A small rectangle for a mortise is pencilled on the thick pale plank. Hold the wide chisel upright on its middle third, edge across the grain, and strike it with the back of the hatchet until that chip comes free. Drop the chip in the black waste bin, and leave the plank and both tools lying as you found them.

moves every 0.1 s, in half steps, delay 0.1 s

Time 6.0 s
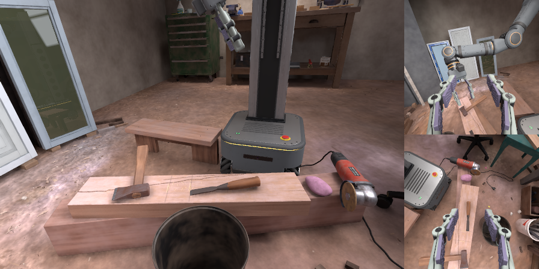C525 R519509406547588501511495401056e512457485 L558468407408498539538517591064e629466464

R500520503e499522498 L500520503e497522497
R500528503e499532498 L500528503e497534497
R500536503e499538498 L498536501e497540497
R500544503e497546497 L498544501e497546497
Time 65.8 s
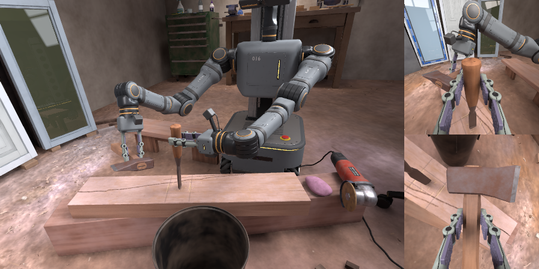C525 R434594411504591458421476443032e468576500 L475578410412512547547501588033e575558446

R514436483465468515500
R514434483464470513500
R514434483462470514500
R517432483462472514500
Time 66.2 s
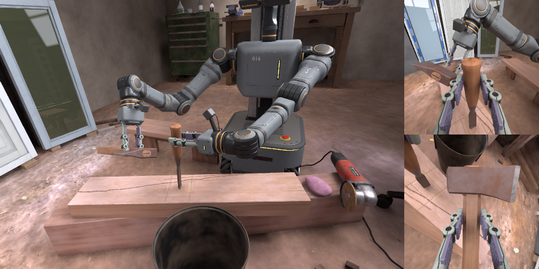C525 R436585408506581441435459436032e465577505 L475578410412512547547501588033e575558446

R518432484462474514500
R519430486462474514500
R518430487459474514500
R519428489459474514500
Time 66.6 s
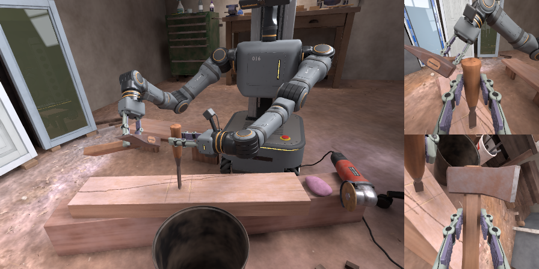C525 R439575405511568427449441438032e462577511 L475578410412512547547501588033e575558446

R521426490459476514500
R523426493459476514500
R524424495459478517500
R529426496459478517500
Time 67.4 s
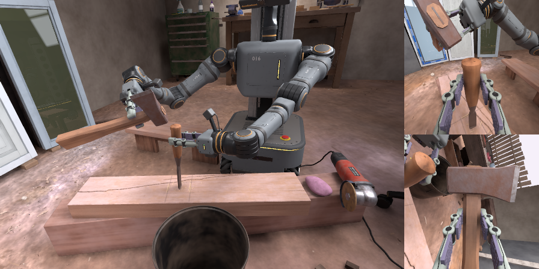C525 R447553403525533409478410462032e457574522 L475578410412512547547501588033e575558446

R538428507460480519500
R539428511459482520500
R540428513458482518500
R539434514459486517500
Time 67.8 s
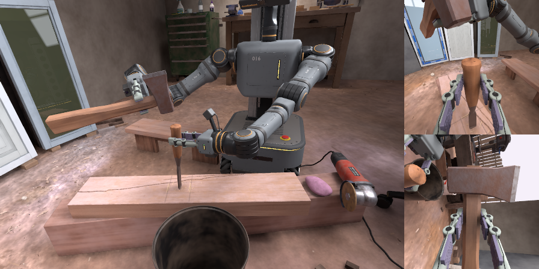C525 R453543405532515407492402481032e455573526 L475578410412512547547501588033e575558446

R536438514462488514500
R529452512469492511500
R518468508
hold
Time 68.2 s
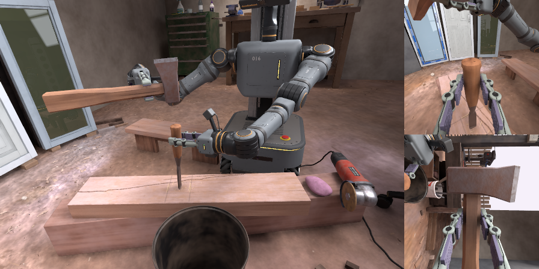C525 R458535406537501407500400499032e455573528 L475578410412512547547501588033e575558446

hold
hold
hold
R500466500497496487500
R497438500495490476500
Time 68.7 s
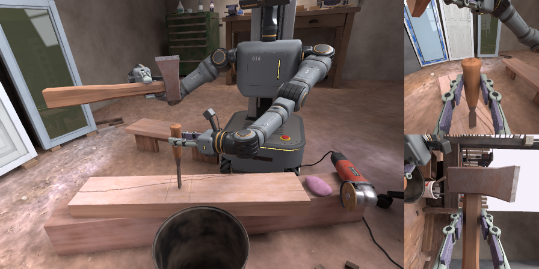C525 R458534406538500407499400500032e455573528 L475578410412512547547501588033e575558446

R496404498491484460500
R495386497491482453500
R495376497489482448500
R493372495489482448500
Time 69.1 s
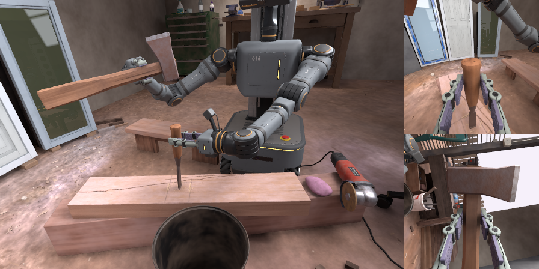C525 R457519406545486412475403502032e455571519 L475578410412512547547501588033e575558446

R495382497489482451500
R496422498491484465500
R502570499497490505500
R509732498501496552500
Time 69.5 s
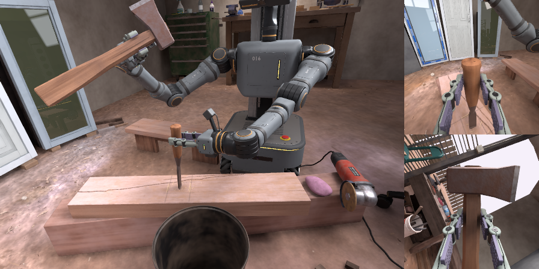C525 R456507405549473417456410503032e457569512 L475578410412512547547501588033e575558446

R523868496506500598500
R534882502506500611500
R519670507506498550500
R495412510501496470500
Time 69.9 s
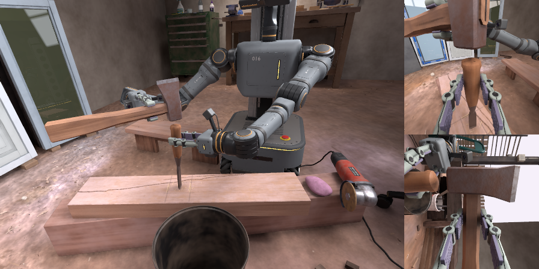C525 R459556404554498416501400503033e461580521 L475578410413512547547501588034e575558446

R478278506498496433500
R482226507492498430500
R491262505494498441500
R494304505496500453500
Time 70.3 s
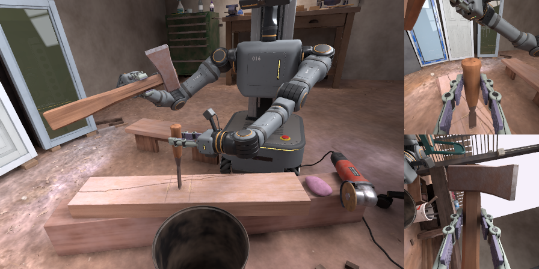C525 R456523405552480417466406502032e458573516 L475578410412512547547501588033e575558446

R498346504495500464500
hold
R506564500499500517500
R511732498502500560500
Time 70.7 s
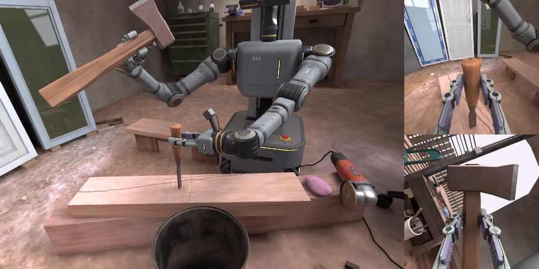C525 R456507405549472417455411503032e457569512 L475578410412512547547501588033e575558446

R524868497506500601500
R534882502508500613500
R519668507505498549500
R494410508499496469500
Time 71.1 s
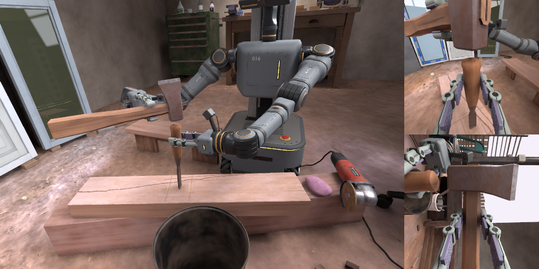C525 R459557404554497416500400504035e463582522 L475578410413512547548502588033e575558445

R478280508503494436500
R482230507496496432500
R492264507498498443500
R495304504496498453500
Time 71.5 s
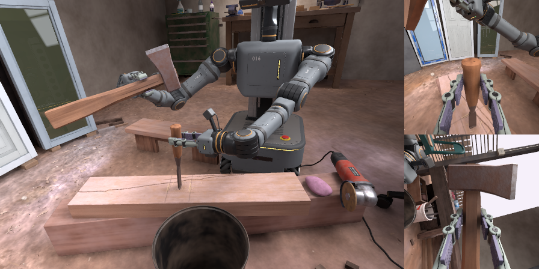C525 R456523405552480417466406502032e458573516 L475578410412512547547501588033e575558446

R498344504495500464500
hold
R504564502499500517500
R511732501502500560500
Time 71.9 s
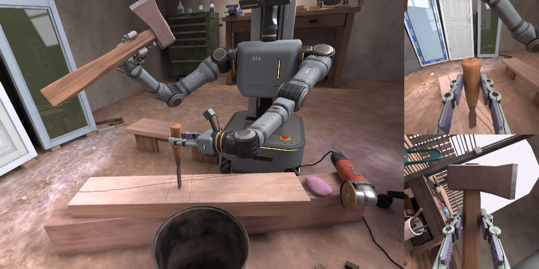C525 R456507405549473417455411503032e457569512 L475578410412512547547501588033e575558446

R524868497506500601500
R535882501508500613500
R521668506505498549500
R494410508501496470500
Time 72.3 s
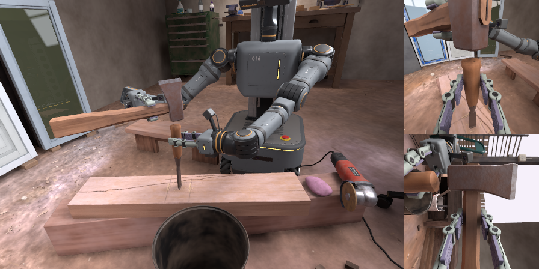C525 R459556404554498416501400503033e461580521 L475578410413512547548501588033e575558446

R477278510503494436500
R482226507495496430500
R492264507495498443500
R495304504496500453500
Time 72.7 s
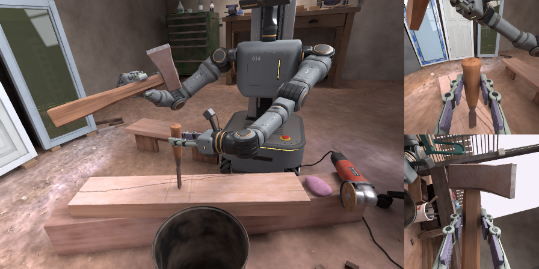C525 R456523405552480417467406502032e458573516 L475578410412512547547501588033e575558446

R497344503495500464500
R501404504
R504564502499500517500
R511732501502500560500
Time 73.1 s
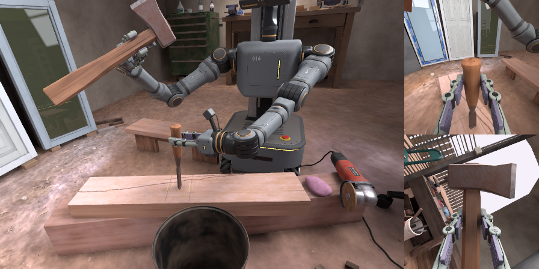C525 R456507405549473417455411503032e457569512 L475578410412512547547501588033e575558446

R524868497506500601500
R535882501506500611500
R521668506505498549500
R495422510500498473500
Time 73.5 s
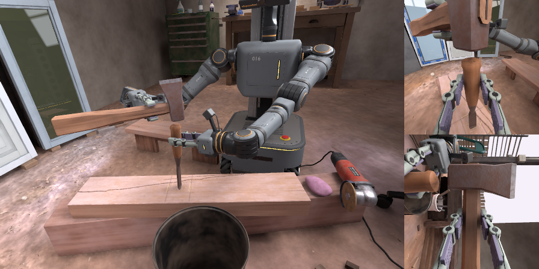C525 R459557404554497416501400504035e463582522 L475578410413512547548502588033e575558445

R482346510505494454500
R488360508498496464500
hold
R498478501
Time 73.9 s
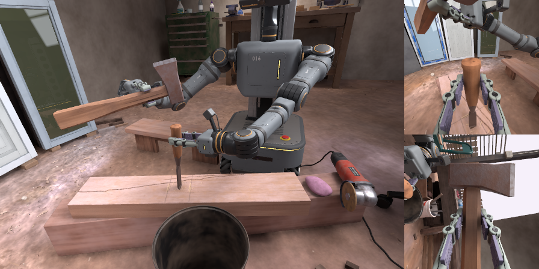C525 R457539405555488417481402501032e459577519 L475578410412512547547501588032e575558446

hold
hold
hold
R503490500499500496500 L504492502
R503480500e503488497 L503482503e500484497
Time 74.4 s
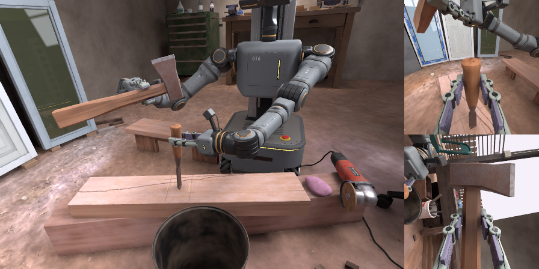C525 R456538405555488417481402501032e459576519 L475578410412512547547501588032e575558446

R503464503e502472499 L503466503e500466497
R503446503e500454497 L504446505e500456500
R503430503e499444496 L504432505e500452503
R503426500e499440493 L504426505e500452503
